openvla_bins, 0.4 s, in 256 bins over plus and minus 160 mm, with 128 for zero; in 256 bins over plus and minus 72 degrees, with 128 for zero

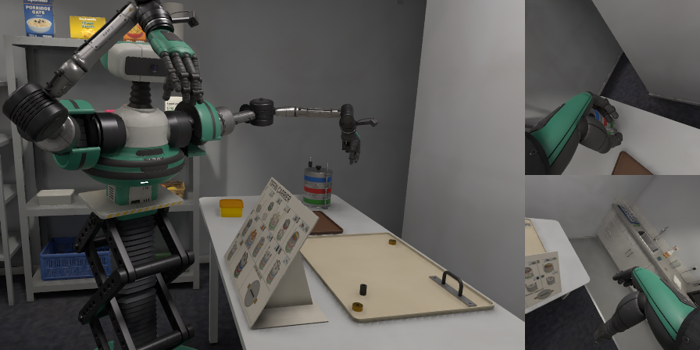R -169 -163 899, -3 98 21, 68 18 -71, 96, tips 15 -12 123, 21 106 124, 4 106 125, -13 107 122, -28 104 102. L 374 -61 1793, -4 98 21, -41 18 -89, 26, tips 14 -26 125, 23 -67 125, 6 -67 125, -10 -40 66, -22 -39 59. Base. Camera 1312, 3 -98 -21

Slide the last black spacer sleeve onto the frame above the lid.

128 128 128 128 128 128 255 128 128 128 128 128 128 128 128 128 128 128 128 128 128 128 127 125 118 128 128 128 69 128 128 128 128 128 128 128 128 128 128 128 128 128 128 128 128 128 128
